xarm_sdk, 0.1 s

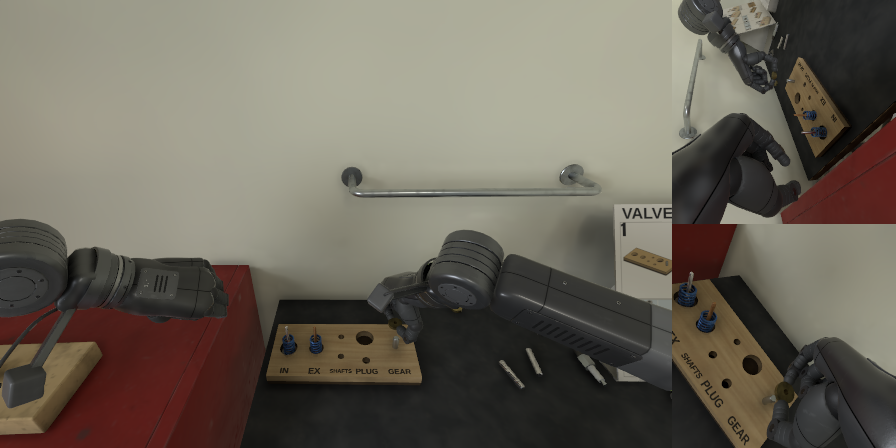R 556 -24 84, 0 0 -100, 88 48 0, 9, tips 17 30 106, 18 64 107, 6 44 64, -10 43 57, -22 41 52. L 470 264 167, 56 12 -82, -21 98 0, 9, tips 15 -30 124, 15 -64 126, 7 -44 74, -10 -40 66, -21 -39 60. Base. Head 9 20. Camera 164 15 501, 87 14 -48, 15 -99 -2
right.set_servo_cartesian([556.2, -24.1, 84.3, -179.9, 0.0, 118.8])
right.set_gripper_position(79)
right.move_thumb(17.5, 30.2, 106.0)
right.move_index(18.0, 63.7, 107.4)
right.move_middle(6.2, 44.4, 64.4)
right.move_ring(-9.6, 42.7, 57.1)
right.move_little(-21.5, 40.8, 52.2)
left.set_servo_cartesian([469.9, 263.6, 167.1, 179.9, 35.0, -168.1])
left.set_gripper_position(81)
left.move_thumb(15.2, -29.8, 124.3)
left.move_index(15.0, -64.3, 125.6)
left.move_middle(6.6, -43.5, 74.2)
left.move_ring(-9.6, -40.3, 66.3)
left.move_little(-21.2, -39.0, 59.8)
base.move(0.0, 0.0, 0.0)
head.move(8.5, 20.1)

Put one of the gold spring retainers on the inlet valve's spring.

right.set_servo_cartesian([554.0, 3.5, 85.2, -179.9, -0.2, 124.1])
right.set_gripper_position(43)
right.move_thumb(17.9, 32.4, 104.7)
right.move_index(18.6, 59.5, 105.8)
right.move_middle(6.2, 44.6, 65.0)
right.move_ring(-9.7, 42.9, 57.0)
right.move_little(-21.2, 40.8, 52.2)
left.set_servo_cartesian([470.0, 263.5, 167.0, 179.9, 35.0, -168.1])
left.set_gripper_position(79)
left.move_thumb(15.2, -29.5, 124.3)
left.move_index(15.5, -64.7, 124.9)
left.move_ring(-9.6, -40.3, 66.4)
left.move_little(-20.7, -39.1, 59.9)
